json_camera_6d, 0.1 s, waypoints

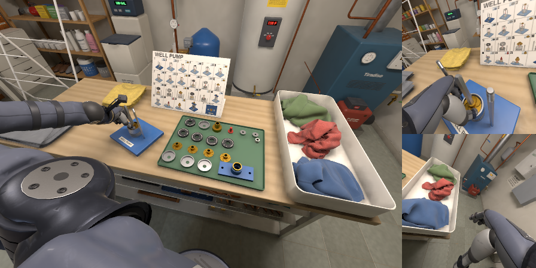R 537 133 301, 0 68 73, 59 -59 55, 96, tips 15 -12 123, 21 106 124, 4 106 125, -13 107 122, -28 104 102. L -317 -45 726, 34 52 78, 41 67 -62, 15, tips 15 -26 125, 16 -66 126, 6 -45 62, -10 -43 56, -22 -42 51. Base. Head 36 47. Camera 585, 0 -68 -73
{"right": {"position": [0.537, 0.133, 0.301], "rotation": [-0.810, -0.430, 0.398, 0.586, -0.593, 0.552], "gripper": 0.096, "thumb": [0.015, -0.012, 0.123], "index": [0.021, 0.106, 0.124], "middle": [0.004, 0.106, 0.125], "ring": [-0.013, 0.107, 0.122], "little": [-0.028, 0.104, 0.102]}, "left": {"position": [-0.317, -0.045, 0.726], "rotation": [0.848, -0.530, -0.015, 0.408, 0.670, -0.620], "gripper": 0.015, "thumb": [0.015, -0.026, 0.125], "index": [0.016, -0.066, 0.126], "middle": [0.006, -0.045, 0.062], "ring": [-0.010, -0.043, 0.056], "little": [-0.022, -0.042, 0.051]}, "base": [0.000, 0.000, 0.000], "head": [0.627, 0.822]}

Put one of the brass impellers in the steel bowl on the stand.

{"right": {"position": [0.537, 0.134, 0.300], "rotation": [-0.810, -0.430, 0.399, 0.586, -0.592, 0.553], "gripper": 0.096, "thumb": [0.015, -0.012, 0.123], "index": [0.021, 0.106, 0.124], "middle": [0.004, 0.106, 0.125], "ring": [-0.013, 0.107, 0.122], "little": [-0.028, 0.104, 0.102]}, "left": {"position": [-0.317, -0.044, 0.726], "rotation": [0.843, -0.538, -0.015, 0.414, 0.665, -0.621], "gripper": 0.000, "thumb": [0.016, -0.037, 0.122], "index": [0.017, -0.055, 0.122], "middle": [0.006, -0.045, 0.062], "ring": [-0.010, -0.044, 0.055], "little": [-0.021, -0.041, 0.052]}, "base": [0.000, 0.000, -0.001], "head": [0.626, 0.822]}
